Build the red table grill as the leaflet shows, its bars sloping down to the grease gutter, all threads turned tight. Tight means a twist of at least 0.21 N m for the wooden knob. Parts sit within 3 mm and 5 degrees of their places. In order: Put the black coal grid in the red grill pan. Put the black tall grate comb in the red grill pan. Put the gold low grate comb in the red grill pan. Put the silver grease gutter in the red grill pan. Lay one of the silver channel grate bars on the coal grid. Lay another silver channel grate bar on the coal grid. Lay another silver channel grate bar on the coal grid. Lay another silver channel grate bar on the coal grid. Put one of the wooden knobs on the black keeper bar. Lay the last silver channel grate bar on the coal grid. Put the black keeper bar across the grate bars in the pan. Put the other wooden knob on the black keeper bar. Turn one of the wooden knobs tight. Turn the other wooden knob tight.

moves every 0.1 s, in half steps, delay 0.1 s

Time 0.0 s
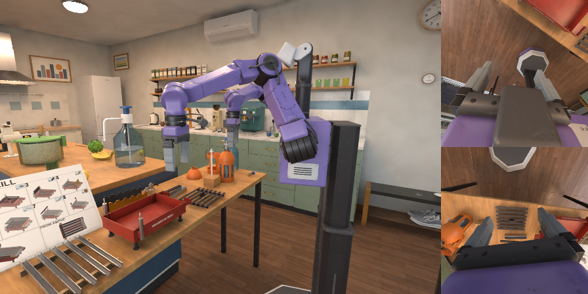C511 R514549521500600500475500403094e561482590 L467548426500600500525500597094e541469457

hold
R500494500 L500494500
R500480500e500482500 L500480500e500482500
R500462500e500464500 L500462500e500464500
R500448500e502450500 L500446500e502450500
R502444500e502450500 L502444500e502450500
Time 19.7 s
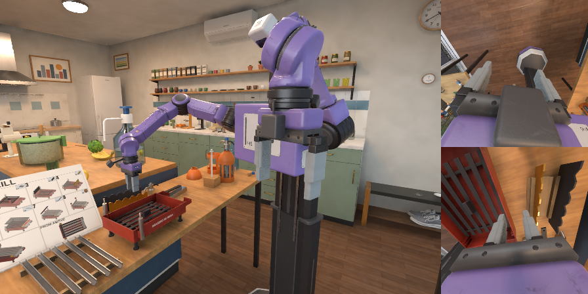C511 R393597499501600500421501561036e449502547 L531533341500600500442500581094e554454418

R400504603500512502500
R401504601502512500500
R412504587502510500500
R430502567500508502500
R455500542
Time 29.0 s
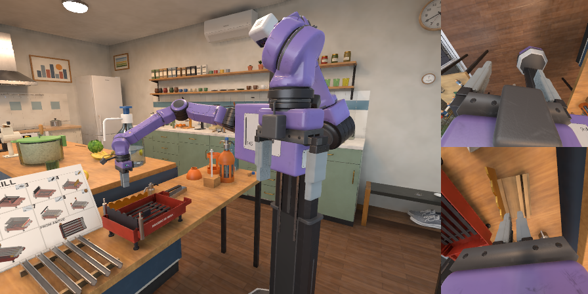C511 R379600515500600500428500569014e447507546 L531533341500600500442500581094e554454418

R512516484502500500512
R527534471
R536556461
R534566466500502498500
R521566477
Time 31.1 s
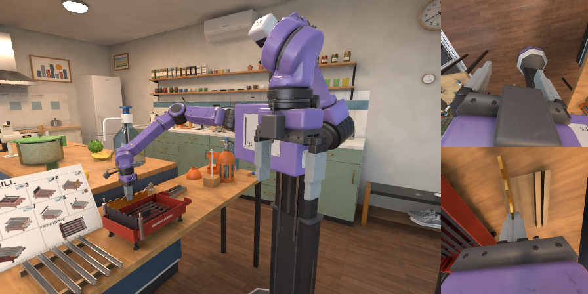C511 R386611508501600500429500570004e447507544 L530533341500600500442500581094e554454418

R561384485500546500500
R578398482500560500500
R590436479500568500500
R592470479500572500500
R594492478500574498500
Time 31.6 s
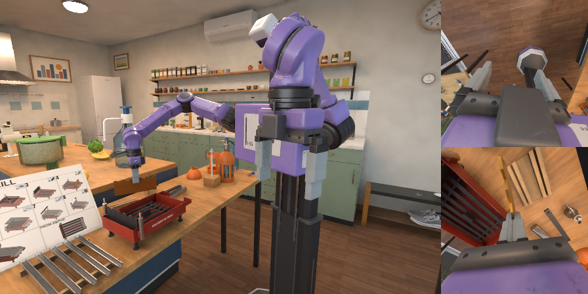C511 R401590504499600500463500593004e455496557 L531532341500600500442500581094e554454418

R596498476500576498500
R598498476500576498500
R598498478500574500500
R594496478500572500500
R588500479500568500500
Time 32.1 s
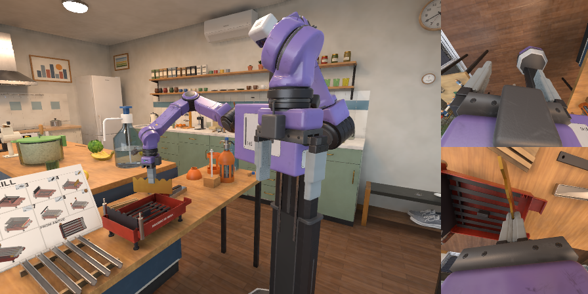C511 R425589498499600500529500596004e460496564 L531533341500600500442500581094e554454418

R565514484500552498500e502500504
R541524491500532498500
R520522496500516498500
R506510497500506500500
hold
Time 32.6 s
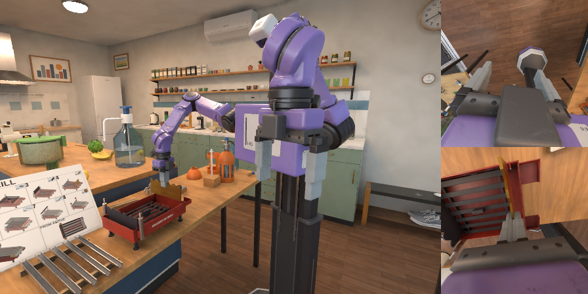C511 R435594496500600500553500585004e460496564 L530533341500600500442500581094e554454418

R500496500
hold
R502498500
R500512502
R500526504
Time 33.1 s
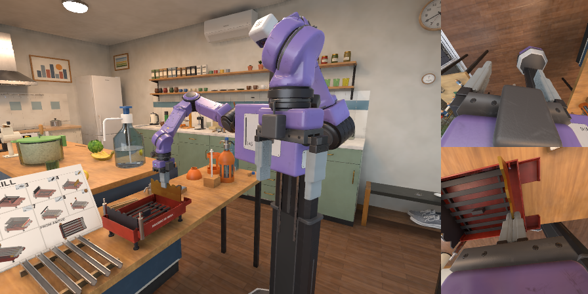C511 R435594496500600500552500585004e459496564 L531533341500600500442500581094e554454418

R500536504
R500538500
R502540500
R502538500
R502532500
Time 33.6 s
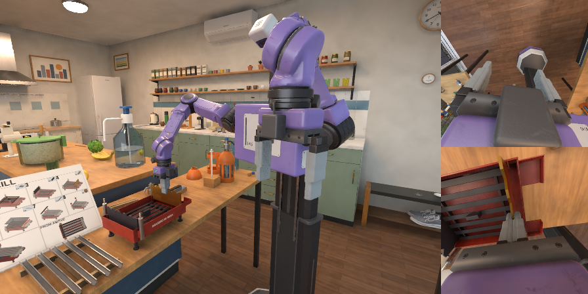C511 R435603496500600500552500585004e456499561 L531533341500600500442500581094e554454418

R500524500
hold
R500504500
hold
R502498500
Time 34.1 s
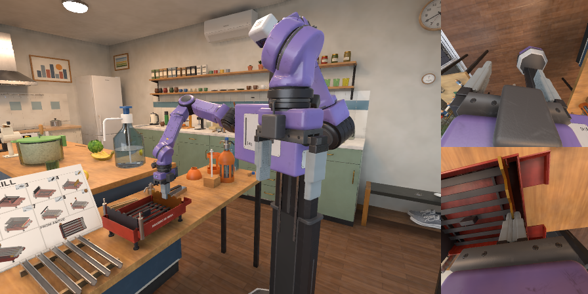C511 R435607496500600500552500585004e455501559 L531533341500600500442500581094e554454418

R502498500500500500500
R502500500500500500510
R500500500
R500494500
R500472500
R503446496500502500500
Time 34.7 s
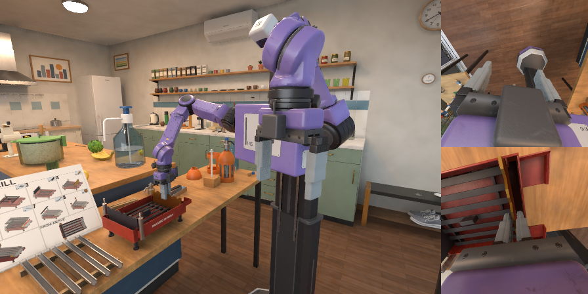C511 R435606496500600500552500585014e455500560 L531533341500600500442500581094e554454418

R516436466500518500500
R532442434500538500500
R546470402502556500500
R553498387502564500500
R550514397500558500500
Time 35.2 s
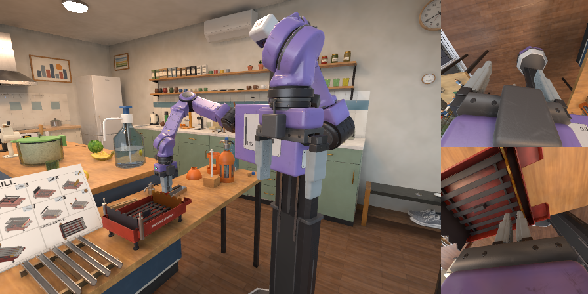C511 R441595483500600501572500569014e452495550 L531532341500600500442500581094e554454418

R539514423498544500500
R523506457498526498500
hold
R502500498
hold
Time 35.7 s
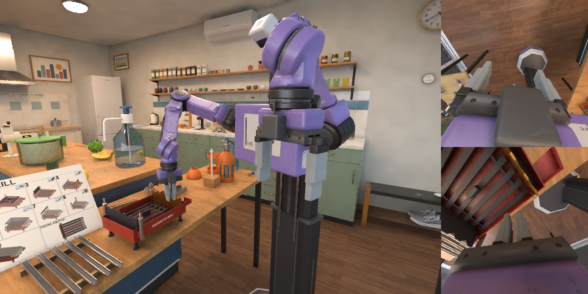C511 R447597470500600501588499548014e448495539 L531532341500600500442500581094e554454418

hold
hold
hold
B501500497
B504500491
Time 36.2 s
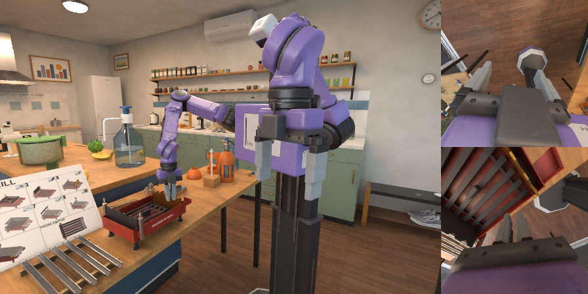C511 R447597470500600500588499548014e448495539 L531533341500600500442500581094e553454418

B508500480
B513500469
R496502500 B517499459
L492500501 B521499451
B525499443
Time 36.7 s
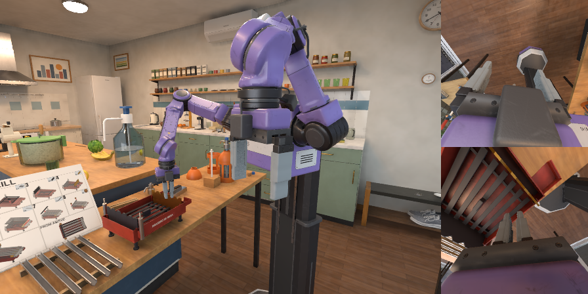C511 R440597481500600500593500537014e450495549 L507533342500600500452500588094e539454416

R498500502 B528498436
B530498429
B532498426
R500500502 L498500502 B534498423
R500500502 L498500502 B535497419
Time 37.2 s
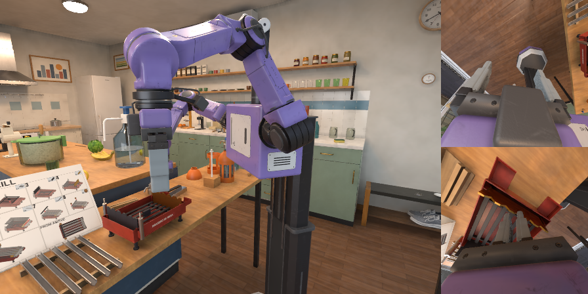C511 R430597503500600500599500514014e457495570 L463533352500600500473500596094e508454417

B536497417
B535497419
B534497422
B533498425
B531498430
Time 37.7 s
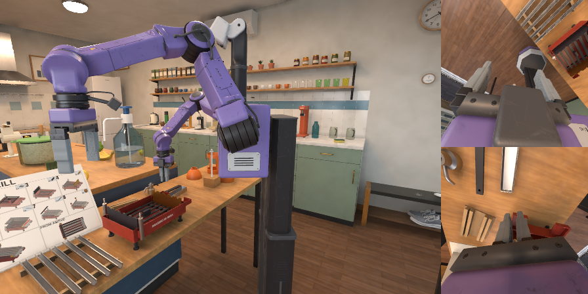C511 R426597537501600500598499482014e471495590 L408533384500600500506500600094e475454429

B528498435
B525498441
L504498500 B522499450
B518499459
B514499467
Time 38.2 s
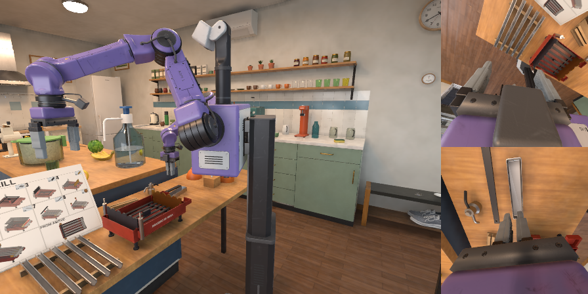C511 R428598558501600500592499462014e483495600 L380533412500600500527500596094e454454442

R502498496 L503500496 B510499477
B505499488
R500498496 L503498496
hold
hold
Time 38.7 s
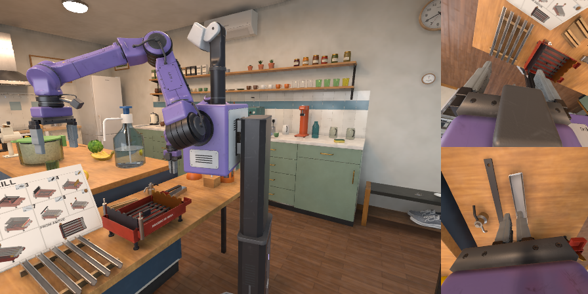C511 R429597562501600500591499458014e486495602 L375533418500600500531500595094e451454445

hold
hold
R508518497500500500506 B500500500
R519534492
R535556486
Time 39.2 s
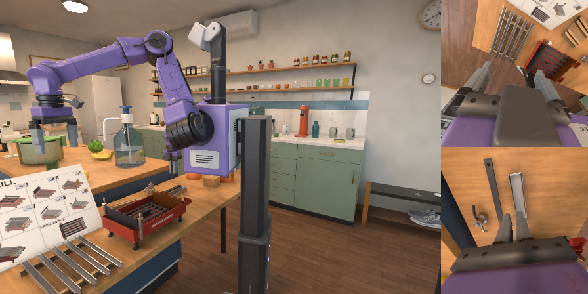C511 R430599562501600500591499458020e485496602 L375532418500600500531500595094e451454445

R538564483
R536562484
R527548489
R515526494
hold
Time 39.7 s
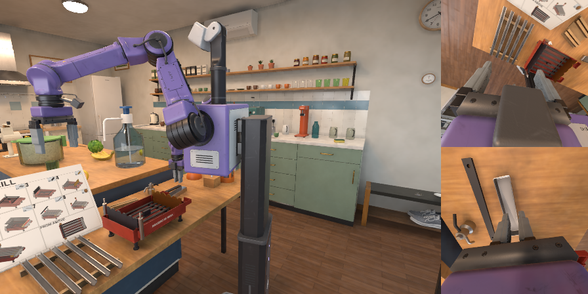C511 R438612558501600500591499458020e482502602 L375532418500600500531500595094e451454445

hold
R500500500
hold
R498504498
R495520493
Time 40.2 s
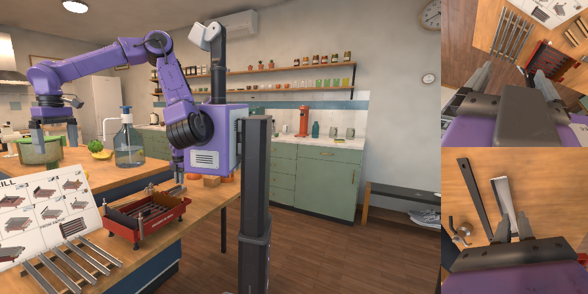C511 R438613558500600500591500458020e482502602 L375532418500600500531500595094e451454445

R492538487500500502500
R490558485
R490566487
R495562493
R498550496
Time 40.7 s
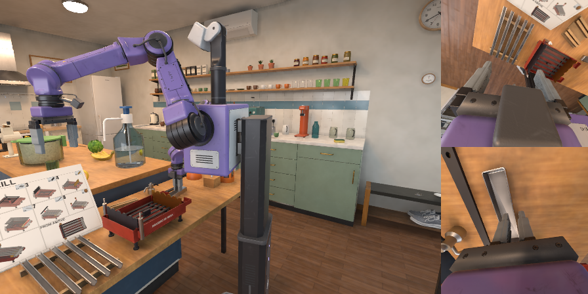C511 R436625555500600500591500458020e474509599 L375532418500600500531500595094e451454445

R500530500
hold
hold
hold
R500498500500500500480
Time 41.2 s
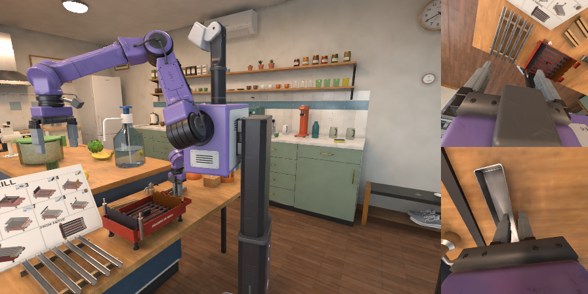C511 R436629555500600500591500458020e473512599 L375532418500600500531500595094e451454445

hold
hold
hold
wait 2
R502474500
R502444496500496500500
